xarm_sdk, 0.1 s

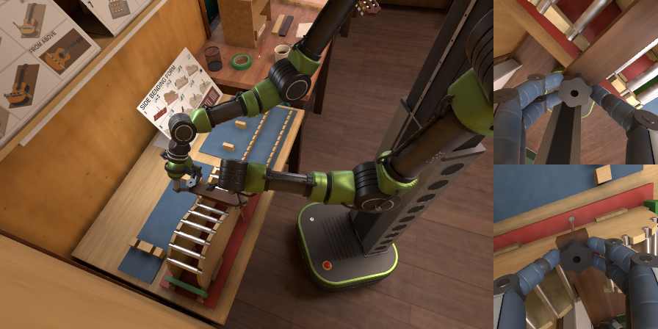R 673 -57 1017, -5 -4 -100, -69 -72 6, 29, tips 0 -24 145, 12 21 146, -12 22 147. L 521 34 1017, 0 5 -100, 15 -99 -5, 28, tips 0 23 145, 12 -22 146, -12 -21 146. Base. Camera 483 480 1846, -1 -56 -83, -98 17 -10
right.set_servo_cartesian([672.6, -57.5, 1016.7, 176.6, 0.4, -44.1])
right.set_gripper_position(193)
right.move_thumb(0.0, -24.0, 145.4)
right.move_index(11.5, 20.9, 146.5)
right.move_middle(-11.5, 22.4, 146.8)
left.set_servo_cartesian([520.8, 33.6, 1017.1, -177.0, -0.2, 8.4])
left.set_gripper_position(188)
left.move_thumb(0.0, 23.5, 144.6)
left.move_index(11.5, -21.9, 146.1)
left.move_middle(-11.5, -21.2, 146.0)
base.move(0.0, 0.0, 0.0)

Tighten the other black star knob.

right.set_servo_cartesian([672.7, -55.6, 1018.2, 177.0, -0.1, -50.7])
right.set_gripper_position(216)
right.move_thumb(0.0, -26.5, 145.3)
right.move_index(11.5, 23.5, 146.5)
right.move_middle(-11.5, 24.9, 146.8)
left.set_servo_cartesian([519.9, 33.5, 1018.0, -177.0, 0.1, 6.3])
left.set_gripper_position(205)
left.move_thumb(0.0, 26.0, 144.6)
left.move_index(11.5, -23.4, 146.1)
left.move_middle(-11.5, -23.2, 146.0)
base.move(-0.1, 0.0, 0.0)
